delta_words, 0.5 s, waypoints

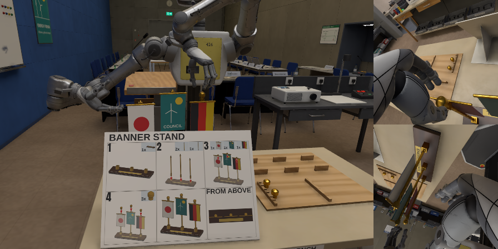R -299 216 1041, 94 -33 -8, 34 93 16, 104, tips 9 -10 133, 25 112 135, 7 113 135, -11 113 131. L 55 162 1026, 0 100 0, -78 1 63, 40, tips 14 -22 134, 25 -78 135, 6 -79 135, -11 -79 131. Base. Camera 509, 1 31 95, 100 -2 0

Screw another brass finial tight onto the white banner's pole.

R right 0 tipaway 0 L left 1 up 27 tipaway 0 open 1t500500500i500500500m500500499r500500500 B500500500
